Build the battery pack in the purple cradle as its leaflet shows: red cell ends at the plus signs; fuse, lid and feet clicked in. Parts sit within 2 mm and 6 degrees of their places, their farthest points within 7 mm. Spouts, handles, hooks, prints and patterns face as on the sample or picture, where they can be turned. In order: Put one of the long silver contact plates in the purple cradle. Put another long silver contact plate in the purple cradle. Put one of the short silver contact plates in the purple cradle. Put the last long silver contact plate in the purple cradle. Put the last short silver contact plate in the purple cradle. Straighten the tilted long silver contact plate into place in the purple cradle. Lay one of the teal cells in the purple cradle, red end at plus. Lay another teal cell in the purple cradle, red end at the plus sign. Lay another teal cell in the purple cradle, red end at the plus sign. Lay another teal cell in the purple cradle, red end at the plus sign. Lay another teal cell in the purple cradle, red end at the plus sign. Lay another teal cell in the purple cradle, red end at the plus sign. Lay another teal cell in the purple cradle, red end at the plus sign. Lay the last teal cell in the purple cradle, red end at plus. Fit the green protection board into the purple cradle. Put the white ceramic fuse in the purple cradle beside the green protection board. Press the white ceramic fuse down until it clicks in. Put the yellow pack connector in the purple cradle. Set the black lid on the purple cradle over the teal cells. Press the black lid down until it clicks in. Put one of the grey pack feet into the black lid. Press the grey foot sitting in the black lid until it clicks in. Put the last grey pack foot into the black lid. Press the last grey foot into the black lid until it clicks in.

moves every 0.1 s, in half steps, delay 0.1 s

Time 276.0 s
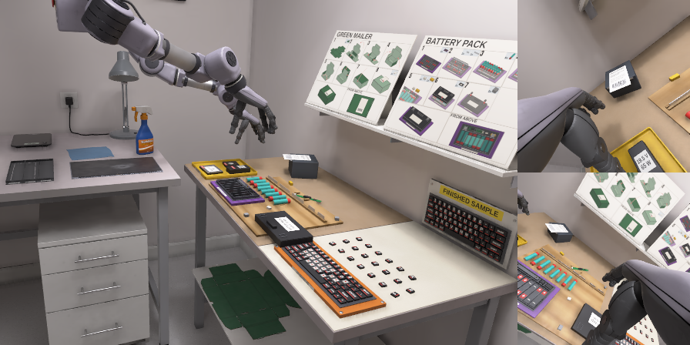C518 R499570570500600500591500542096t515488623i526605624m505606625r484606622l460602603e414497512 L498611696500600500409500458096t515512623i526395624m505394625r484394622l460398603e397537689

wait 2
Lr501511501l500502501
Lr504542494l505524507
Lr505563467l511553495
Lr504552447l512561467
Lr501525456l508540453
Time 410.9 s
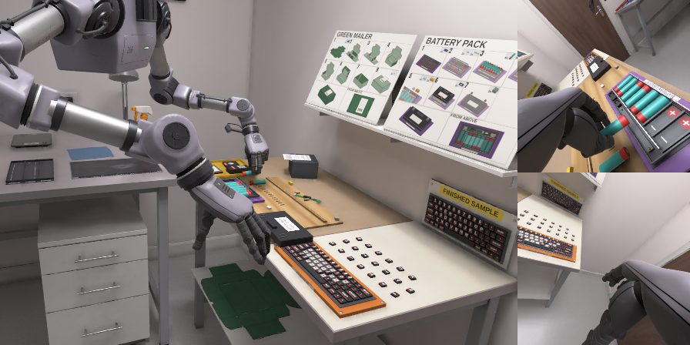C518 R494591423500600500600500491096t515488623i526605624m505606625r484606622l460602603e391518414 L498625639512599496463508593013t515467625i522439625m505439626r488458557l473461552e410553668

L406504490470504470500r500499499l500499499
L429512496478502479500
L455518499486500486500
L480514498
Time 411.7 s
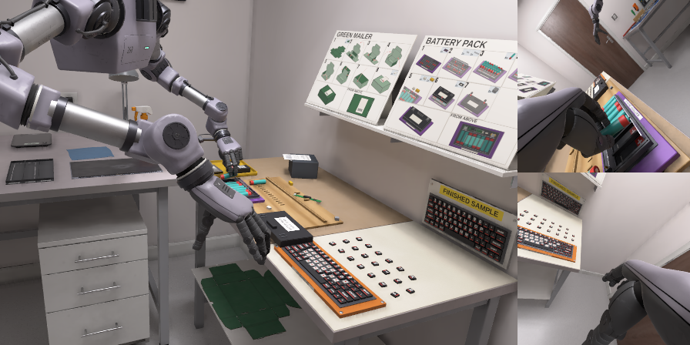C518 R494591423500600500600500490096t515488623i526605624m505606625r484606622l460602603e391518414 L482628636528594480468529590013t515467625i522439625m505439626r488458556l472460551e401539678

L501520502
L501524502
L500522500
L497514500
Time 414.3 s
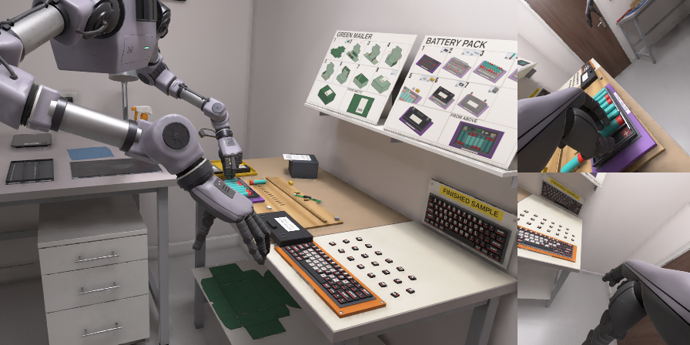C518 R494591423500600500600500490096t515488623i526605624m505606625r484606622l460602603e391518414 L479632639508600495460508591019t515470625i522437625m505436625r489459561l473461555e399545673

L499510493l500501504
L503490497503500500500i500496502
L519476505505500503500i500494502
L552476516509500505500
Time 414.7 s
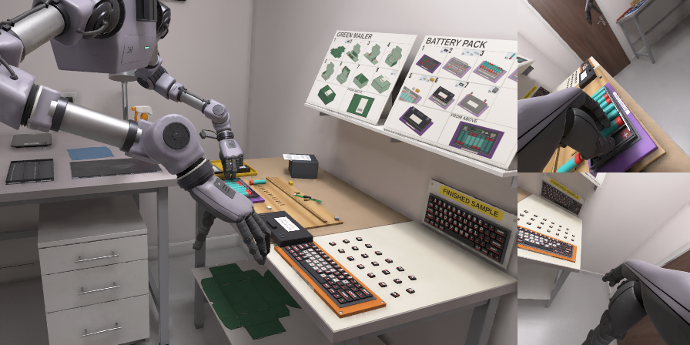C518 R493591423500600500600500490096t515488623i526605624m505606625r484606622l460602603e391518414 L480631638507600496460507591019t515470625i522437625m505436625r489460565l473462559e400545673

L581486526512500508500i500499500
L594494526515500511500i500501500
L597500529517502512500r500500501
L592510530517502512500
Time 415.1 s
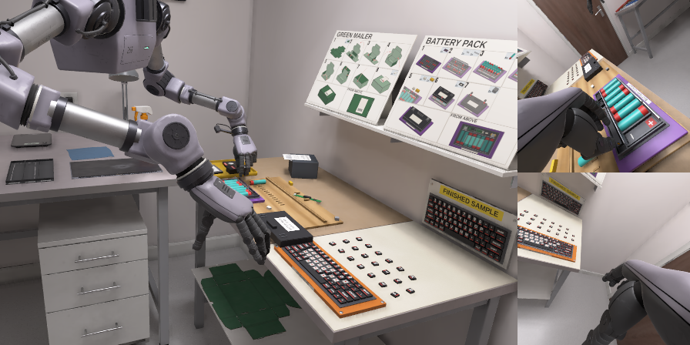C518 R494591423500600500600500490096t515488623i526605624m505606625r484606622l460602603e391518414 L496628644500600504460496592020t515470625i522435626m505436625r489460565l473462559e415557664

L580520527515502508500
L552534516509500505500
L524538506505500503500
L507524502
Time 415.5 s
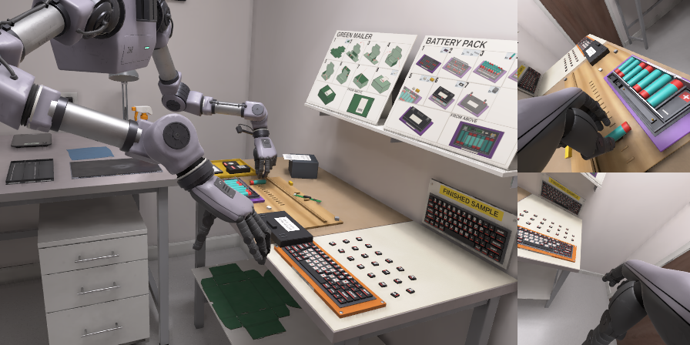C518 R494591423500600500600500490096t515488623i526605624m505606625r484606622l460602603e391518414 L510633649494599513461486591020t515470625i522436626m505436625r489460566l473462560e430564653

hold
hold
hold
L499510498
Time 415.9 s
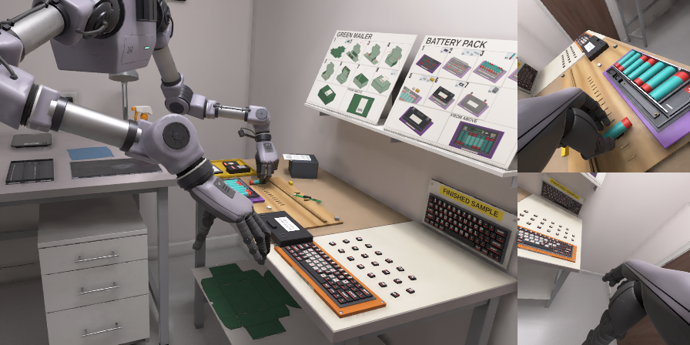C518 R494591423500600500600500490096t515488623i526605624m505606625r484606622l460602603e391518414 L511635649494599513462485591020t515470625i522436626m505436625r489460566l473462560e430565652

L497518500
L499518498
L499516498
hold
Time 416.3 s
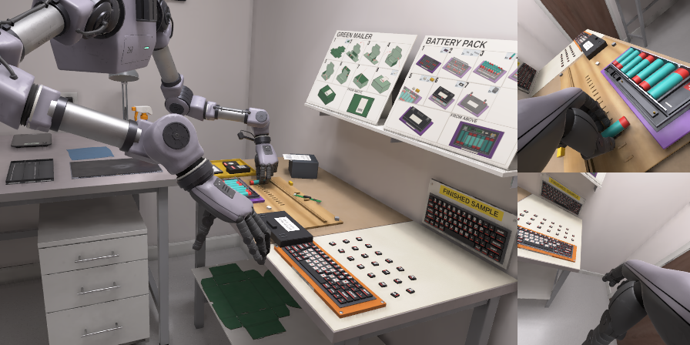C518 R494591423500600500600500490096t515488623i526605624m505606625r484606622l460602603e391518414 L510638649494599513462485591020t515470625i522436626m505436625r489460566l473462560e431566650

hold
hold
Lt500498499i500504500m500503500
Li500505500m500504501
Li499506500
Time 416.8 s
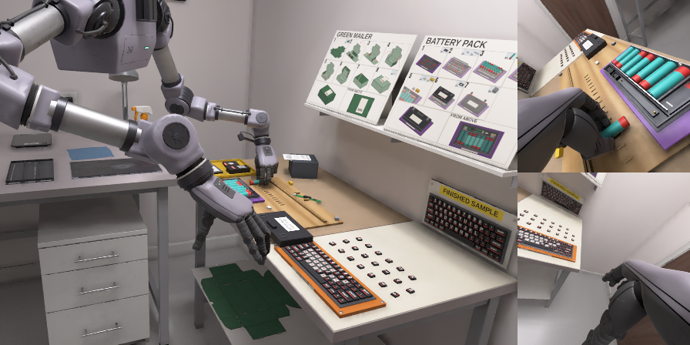C518 R494591423500600500600500490096t515488623i526605624m505606625r484606622l460602603e391518414 L511638648494599513462486591018t515471624i522439626m505438625r489460566l473462560e431566650

Lt500499500i499507499m500505500
Li500501499m500506499
Lm500506499
Lt500495499i500503499m500501499
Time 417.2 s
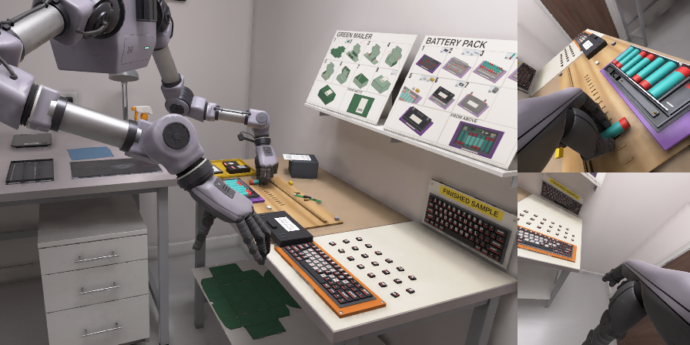C518 R494591423500600500600500490096t515488623i526605624m505606625r484606622l460602603e391518414 L511639648494599513462485591016t515472625i521441625m505442626r489460566l473462560e431566650

Lt501491498i499506499m500502499r500500498l500500499
Lt501486496i499508498m500504497r500500497l500500497
hold
Li499508498m500506498r500500497
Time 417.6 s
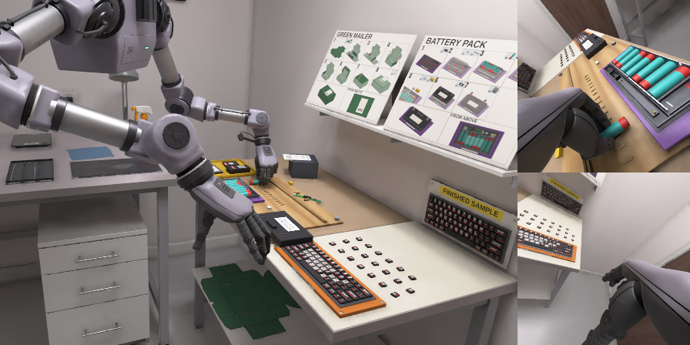C518 R494591423500600500600500490096t515488623i526605624m505606625r484606622l460602603e391518414 L511639648494599513462485591013t515470624i521442626m505442625r489460564l473462557e431566650

Lm500506498r500500497l500500498
L500496503l500500498
L498486501r500500497l500500498
L498472501l500500498
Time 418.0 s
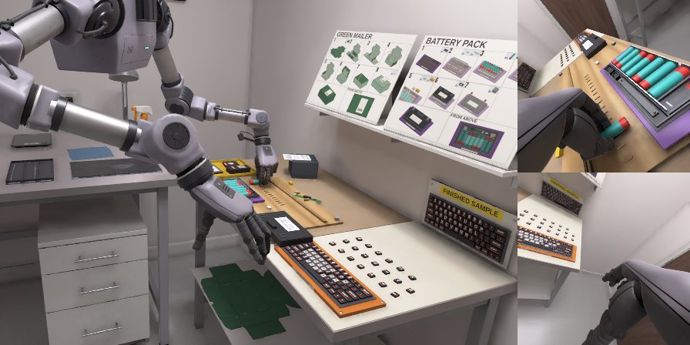C518 R494591423500600500600500490096t515488623i526605624m505606625r484606622l460602603e391518414 L510637649494599513462485591013t515470624i521442626m505442626r489460561l473462555e431565651

L494458499499500498500r500499497l500499498
L482450497495500494500
L459452495488502486500
L433464488482504478500r500499498l500499498
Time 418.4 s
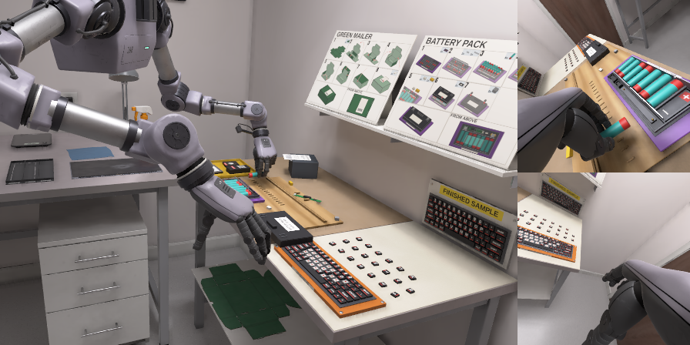C518 R494591423500600500600500491096t515488623i526605624m505606625r484606622l460602603e391518414 L506628648499599510461490592013t515470624i521442626m505442626r488459558l473461553e422560661

L415480482475504474500
L403492477471504472500
L401500478470504470500r500499499l500499499
L418508485475504474500
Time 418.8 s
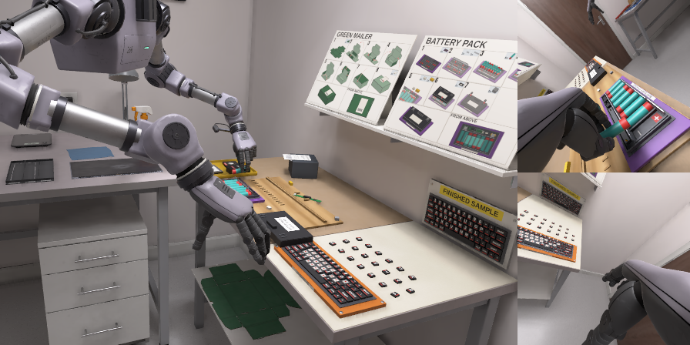C518 R493591423500600500600500491096t515488623i526605624m505606625r484606622l460602603e391518414 L488625643519598491465515593013t515470624i521442626m505442626r488458556l472461551e405538679

L441516492482502481500
L466516494488500489500
hold
hold
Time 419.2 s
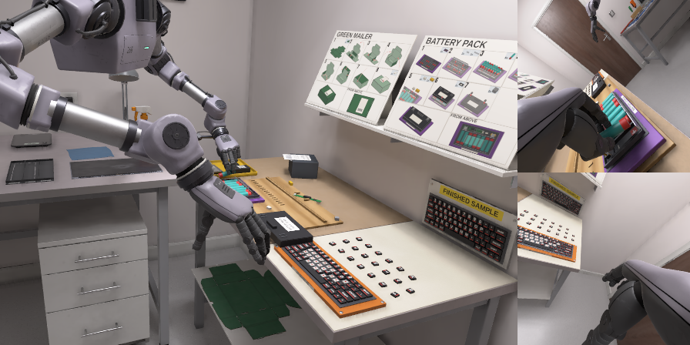C518 R493591423500600500600500490096t515488623i526605624m505606625r484606622l460602603e391518414 L480628641528594483468526591013t515470624i521442626m505442626r488457556l472460551e402533682

L501500502
hold
L500506500
L503516497
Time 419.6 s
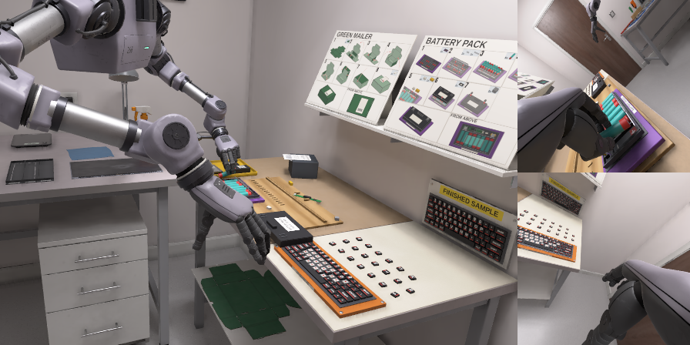C518 R494591423500600500600500490096t515488623i526605624m505606625r484606622l460602603e391518414 L480628641528594483468526591013t515470624i521442626m505442626r488457556l472460551e402534681

L502522496498498501500
L500524497
L499518498
L499510498
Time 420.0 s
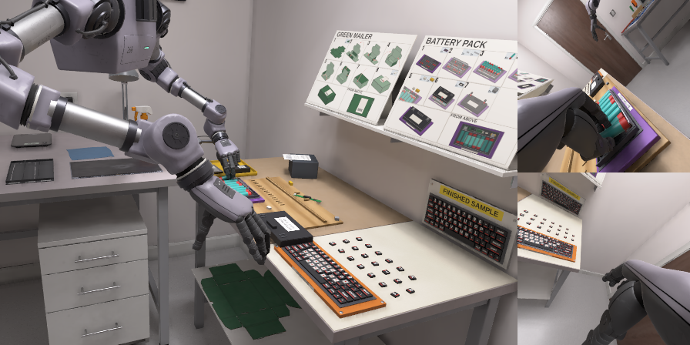C518 R494591423500600500600500490096t515488623i526605624m505606625r484606622l460602603e391518414 L480632640528594482467527590013t515470624i521443626m505442626r488457556l472460551e400540677

L497504500
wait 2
Lt501494499i500504499m500503499
Lt501500500i500500501m500501500
Lt500501500i500499500m500499500
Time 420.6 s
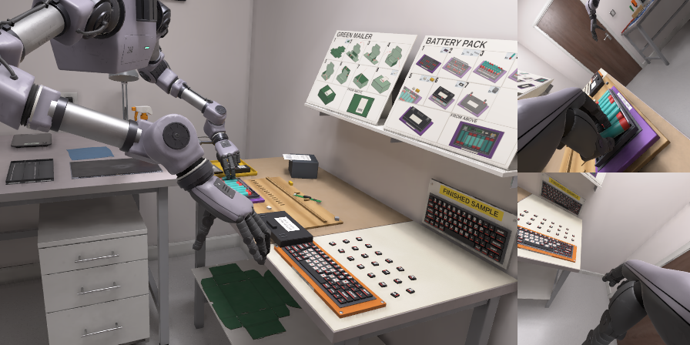C518 R494591423500600500600500490096t515488623i526605624m505606625r484606622l460602603e391518414 L480632640528594482467527591013t515470624i521443626m505442626r488457556l472460551e400540677

Lt500501500
L497506500t500502500i500498499m500499499
Li500498500m500499500
Lt500504500i500496500m500497499
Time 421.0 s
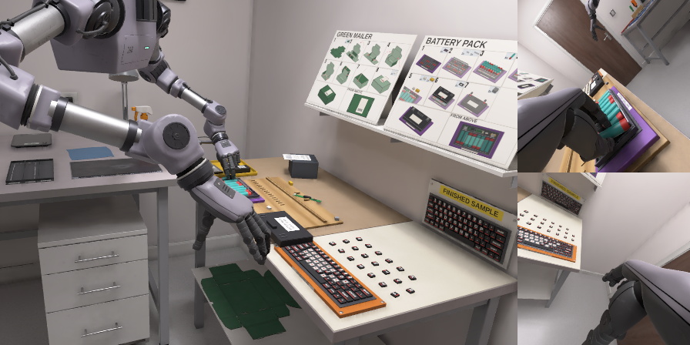C518 R494591423500600500600500490096t515488623i526605624m505606625r484606622l460602603e391518414 L480632640528594482467527591015t514471624i521442626m505440626r488457556l472460551e400540677

L497504500t501505500i500496500
Lt501506501i500495501
Lt501507501m500500501
Li500495501
